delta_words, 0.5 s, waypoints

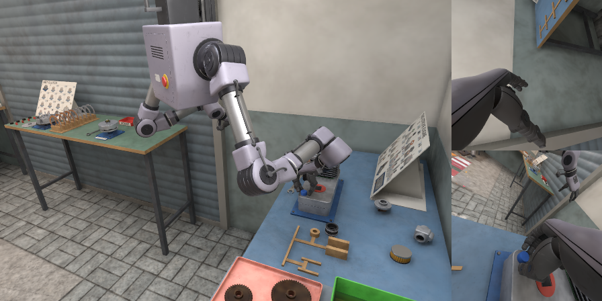R 262 614 940, 0 100 2, -62 -2 78, 27, tips 13 25 123, 22 67 125, 5 66 125, -12 42 57, -28 40 51. L 2 537 1465, -11 74 67, -96 8 -25, 96, tips 15 12 123, 26 -105 124, 5 -106 125, -16 -106 122, -40 -102 103. Base. Camera 707, -2 42 91, 100 6 0

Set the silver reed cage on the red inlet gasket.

R right 8 up 25 near 1 cw 3 open 22t503489501i501513500m500514500r500498508l500498508 L right 0 B500500500
